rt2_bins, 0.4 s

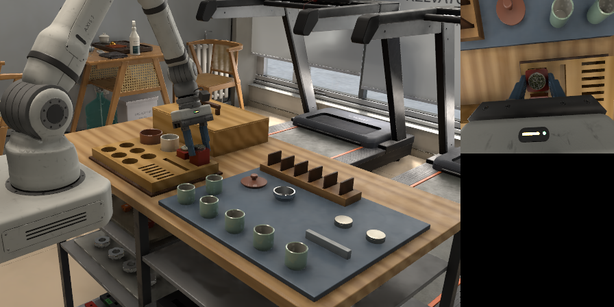R 508 13 74, -1 -34 -94, -100 3 0, 43. Base. Camera -321 -987 554, 64 68 -35, 73 -68 2

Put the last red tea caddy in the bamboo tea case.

0 128 127 121 128 128 128 169 128 128 128
